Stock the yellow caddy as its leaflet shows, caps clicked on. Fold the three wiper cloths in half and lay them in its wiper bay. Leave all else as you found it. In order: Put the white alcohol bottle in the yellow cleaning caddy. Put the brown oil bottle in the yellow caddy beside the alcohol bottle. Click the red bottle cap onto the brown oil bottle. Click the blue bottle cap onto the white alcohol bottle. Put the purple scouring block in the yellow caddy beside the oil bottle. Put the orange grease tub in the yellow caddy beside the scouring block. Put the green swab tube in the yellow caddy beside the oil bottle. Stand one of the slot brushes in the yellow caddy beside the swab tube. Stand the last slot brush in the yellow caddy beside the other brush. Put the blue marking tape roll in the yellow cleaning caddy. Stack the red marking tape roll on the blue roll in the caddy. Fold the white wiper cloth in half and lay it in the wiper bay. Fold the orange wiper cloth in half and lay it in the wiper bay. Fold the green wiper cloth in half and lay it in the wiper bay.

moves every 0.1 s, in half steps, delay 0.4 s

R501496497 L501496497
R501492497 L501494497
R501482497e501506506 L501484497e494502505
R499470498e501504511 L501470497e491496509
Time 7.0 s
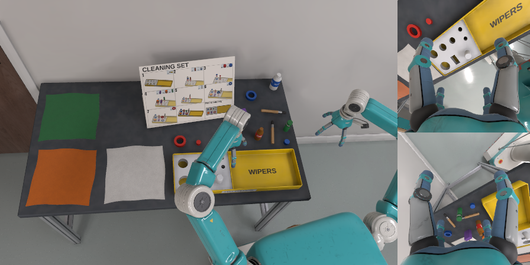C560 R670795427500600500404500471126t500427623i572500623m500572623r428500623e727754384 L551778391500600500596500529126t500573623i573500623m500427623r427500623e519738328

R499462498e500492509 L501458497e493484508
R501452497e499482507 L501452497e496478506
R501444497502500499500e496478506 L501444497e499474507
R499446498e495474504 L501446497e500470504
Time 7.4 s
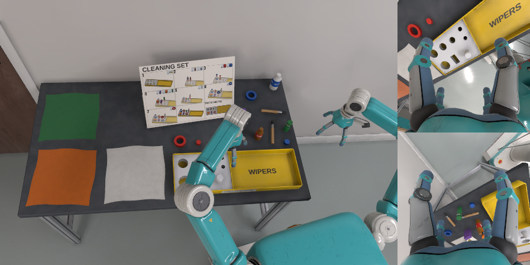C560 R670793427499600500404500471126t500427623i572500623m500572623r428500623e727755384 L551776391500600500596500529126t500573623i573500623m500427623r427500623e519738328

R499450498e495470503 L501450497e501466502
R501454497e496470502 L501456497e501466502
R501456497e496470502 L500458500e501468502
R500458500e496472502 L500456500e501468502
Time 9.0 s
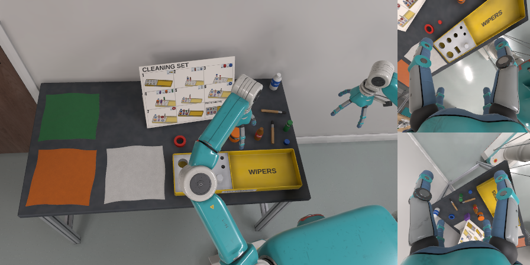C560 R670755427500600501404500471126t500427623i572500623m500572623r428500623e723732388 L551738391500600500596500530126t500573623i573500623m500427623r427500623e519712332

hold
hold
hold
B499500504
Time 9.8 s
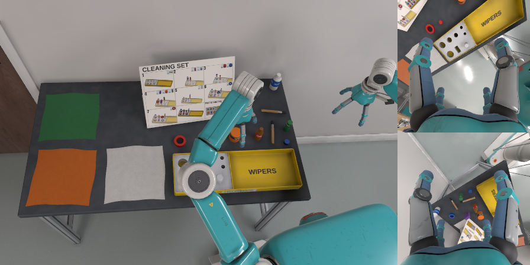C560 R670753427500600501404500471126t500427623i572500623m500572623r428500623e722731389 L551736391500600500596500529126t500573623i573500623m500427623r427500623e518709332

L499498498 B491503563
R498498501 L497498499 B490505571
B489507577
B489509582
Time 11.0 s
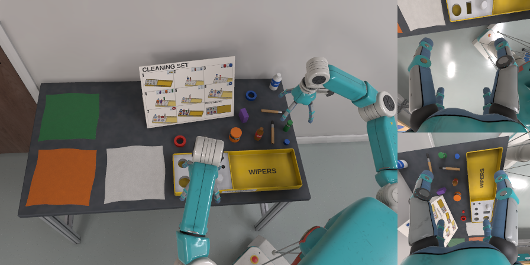C560 R611752423500600501428500430126t500427623i572500623m500572623r428500623e678731413 L522735337500600500572500570126t500573623i573500623m500427623r427500623e519709274

R504496498 L504496498 B518525498
B530525483
R495504509 L494504510 B541524479
R501502506 B550523478
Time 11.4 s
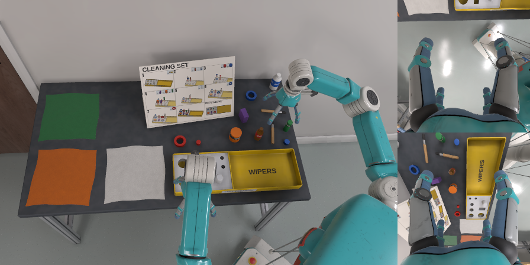C560 R599753421499600501435500424126t500427623i572500623m500572623r428500623e665731417 L518736327500600500565500576126t500573623i573500623m500427623r427500623e522709261

B557522478
B561521478
B562520478
B560519478
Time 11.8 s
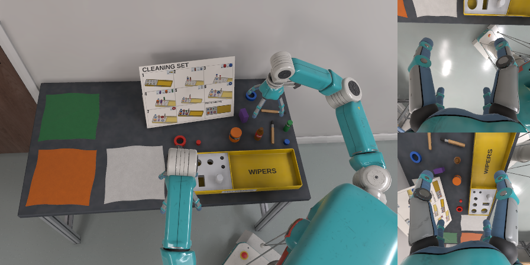C560 R584753430499600501437500422126t500427623i572500623m500572623r428500623e650731426 L505736334500600500563500578126t500573623i573500623m500427623r427500623e513709265

B556518478
B549518478
L505494497 B538517477
B526517477
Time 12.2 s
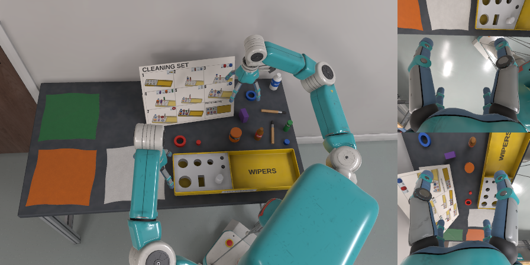C560 R563753446500600500437500422126t500427623i572500623m500572623r428500623e630731442 L484736350500600500563500578126t500573623i573500623m500427623r427500623e493709281

B514517476
hold
hold
hold
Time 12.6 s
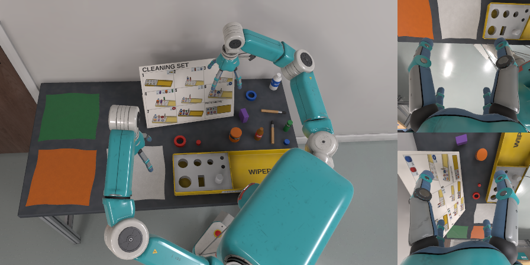C560 R548753458500600500438500422126t500427623i572500623m500572623r428500623e614731455 L470736362500600500562500578126t500573623i573500623m500427623r427500623e477709294

hold
hold
hold
hold
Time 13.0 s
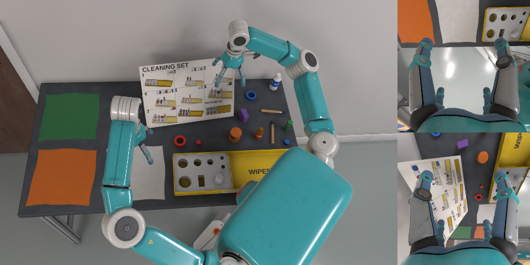C560 R553753460499600501434500425126t500427623i572500623m500572623r428500623e617731456 L471735367499600500566500575126t500573623i573500623m500427623r427500623e473709300

hold
hold
R517500507t500501500i499500500m500499500r501500500e521492501 B500500500
R537500517t500506502i491500503m500491503r509500503e541486502
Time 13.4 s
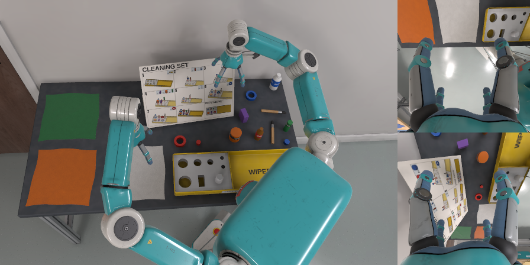C560 R552753460500600501434500425126t500427623i572500623m500572623r428500623e617731456 L470735367500600500566500575126t500573623i573500623m500427623r427500623e473709300

R560502527t500503500i497500500m500497500r503500500e564474500
R572504534t500509502i487500503m500487503r513500503e581466494
R576504539t500521503i468500503m500468503r532500503e582468489
R576504539t500502499i500500498m500500498r500500498e573482489
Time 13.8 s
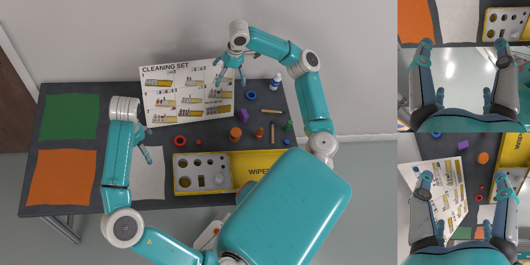C560 R554753461500600501434500425126t500428623i572500623m500572623r428500623e618730456 L470736367500600500566500575126t500573623i573500623m500427623r427500623e473709301

R578504538498498501500t500496497i507500496m500507496r493500496
R578506538t500494497i511500496m500511496r489500496
R576506539t500501499i502500498m500502498r498500498
R576504537t500509501i489500501m500489501r511500501
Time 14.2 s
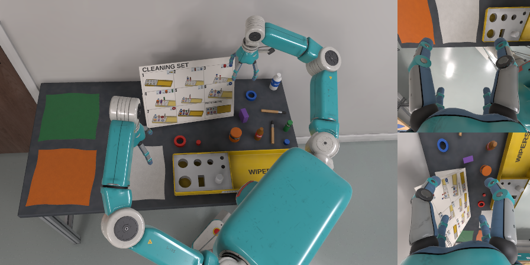C560 R570754469499600501434500425093t500444627i551500628m500551628r449500628e635724454 L470735367500600500566500575126t500573623i573500623m500427623r427500623e473709301

R576504537t500524499i468500498m500468498r532500498
R576506539t500505499i497500499m500497499r503500499
R576508539499498498500i505500499m500505499r495500499
R573510540t500496499i509500499m500509499r491500499
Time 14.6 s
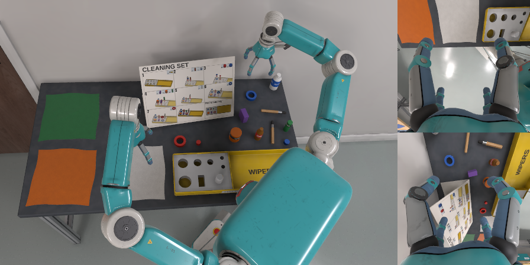C560 R587756478499600500435499424107t500439624i560500624m500560624r440500624e649724452 L470735367500600500566500575126t500573623i573500623m500427623r427500623e473709301

R567520543t500501500
R560530546i497500500m500497500r503500500
R549542552t500504500i495500500m500495500r505500500
R540552552t500512500i483500499m500483499r517500499
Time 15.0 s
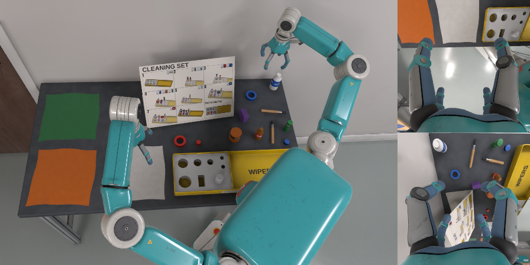C560 R603758486500600500436500423089t500448623i550500624m500550624r450500624e660724448 L470735367500600500566500575126t500573623i573500623m500427623r427500623e473709301

R533556551t500504500i497500500m500497500r503500500
R533556551t500505499i491500499m500491499r509500499
R533556551501500502500t500499500i503500500m500503500r497500500
R532560549i500500501m500500501r500500501e486516511
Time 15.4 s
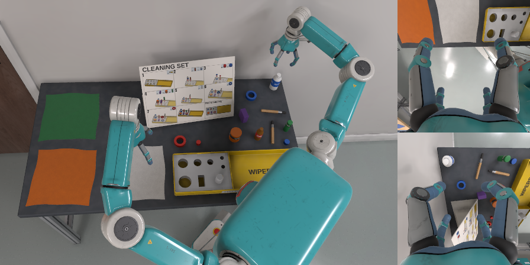C560 R615766497500600500436500423082t500452623i547500623m500547623r453500623e665726446 L470735367500600500566500575126t500573623i573500623m500427623r427500623e473709301

R526566541t500501500i502500500m500502500r498500500e484516512
R519570531t500502500
R513578518
R505578506
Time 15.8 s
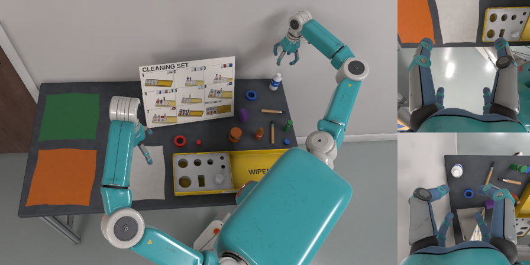C560 R623780508500600499436499423070t500457623i540500623m500540623r460500623e663730448 L470735367500600500566500575126t500573623i573500623m500427623r427500623e473709301

R503564501
R502544499
R502520499
R501504497
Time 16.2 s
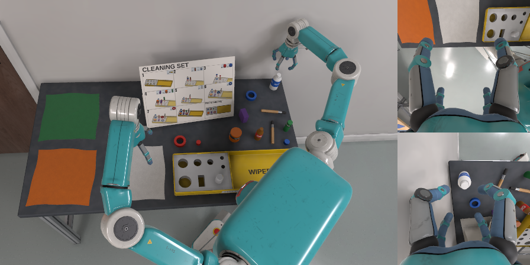C560 R626796514500600500436500423070t500458623i541500623m500541623r459500623e660735451 L470735367500600500566500575126t500573623i573500623m500427623r427500623e473709300

hold
hold
hold
hold
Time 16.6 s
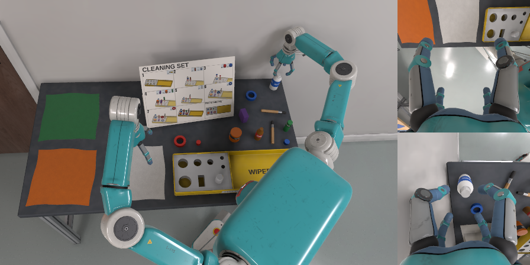C560 R627805515500600500436500423070t500458623i541500623m500542623r458500623e659738452 L470735367500600500566500575126t500573623i573500623m500427623r427500623e473709300

hold
R502494499
hold
hold
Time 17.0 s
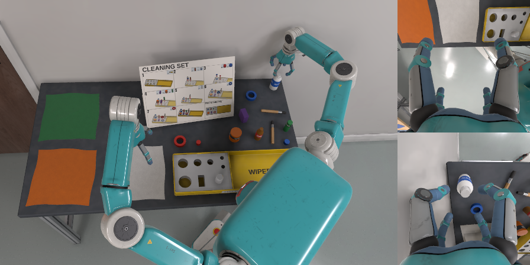C560 R627805515500600500436500423070t500458623i541500623m500542623r458500623e659738451 L470735367500600500566500575126t500573623i573500623m500427623r427500623e473709300

hold
R501506497t500503500i496500500m500496500r504500500
R505516496t500508499i488500499m500488499r512500499
R506528495t500503500i495500500m500495500r505500500
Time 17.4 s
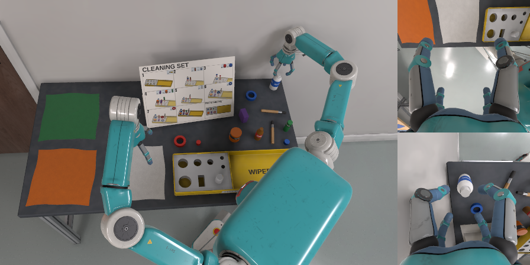C560 R627805515500600500436500423070t500458623i541500623m500542623r458500623e659738451 L470735367500600500566500575126t500573623i573500623m500427623r427500623e473709300

R506538495t500513497i483500496m500483496r517500496
R503542496t500500501i502500501m500502501r498500501
R501542497i502500501m500502501r498500501
R501540497t500497502i506500502m500506502r494500502
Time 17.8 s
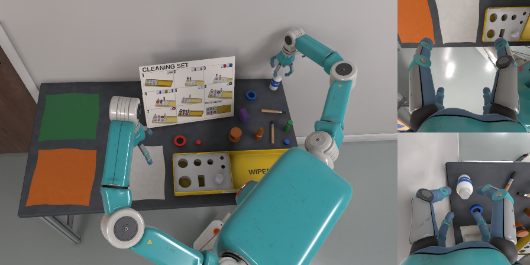C560 R627807514500600500436500423059t500463623i535500622m500535622r465500622e660739451 L470735367500600500566500575126t500573623i573500623m500427623r427500623e473709300

R502538499i502500500m500502500r498500500
R502532499
R502522499
R501510497
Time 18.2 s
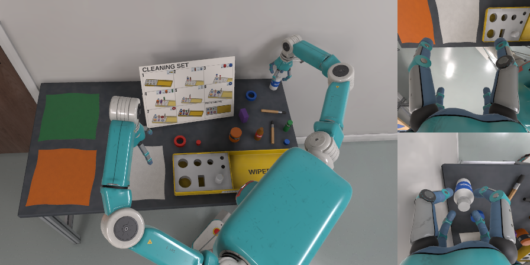C560 R627817514500600500436500423055t500465623i533500623m500533623r467500623e659742452 L470735367500600500566500575126t500573623i573500623m500427623r427500623e473709300

hold
hold
hold
Rt500506500i496500501m500496501r504500501
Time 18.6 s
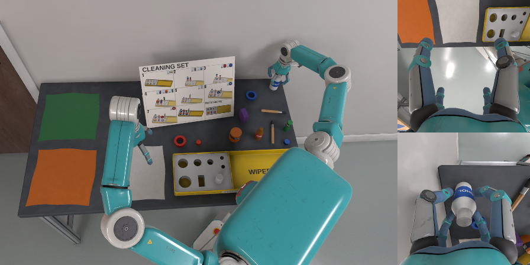C560 R628824514500600500436500423055t500466624i534500623m500534623r466500623e658746453 L470735367500600500566500575126t500573623i573500623m500427623r427500623e473709300

hold
Rt500506499i496500500m500496500r504500500
Rt500506500i494500500m500495500r505500500
Rt500506500i494500500m500494500r506500500
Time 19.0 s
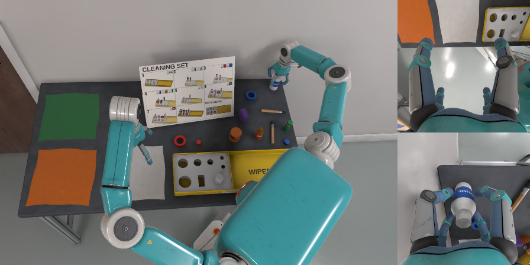C560 R628824514500600500436500423054t500466624i534500623m500534623r466500623e658746453 L470735367500600500566500575126t500573623i573500623m500427623r427500623e473709300

Rt500505500i495500500
Rt500500499m500499500r505500500
Rt500500499i500500499
Rt500509497i489500496m500489496r510500496
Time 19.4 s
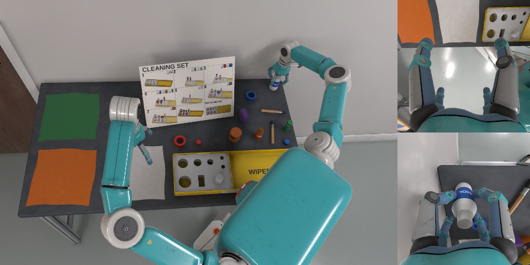C560 R628824514500600500436500423041t500474624i528500623m500529623r471500623e658746453 L470735367500600500566500575126t500573623i573500623m500427623r427500623e473709300

Rt500516494i480500492m500480492r518500492
Rm500480492
hold
hold
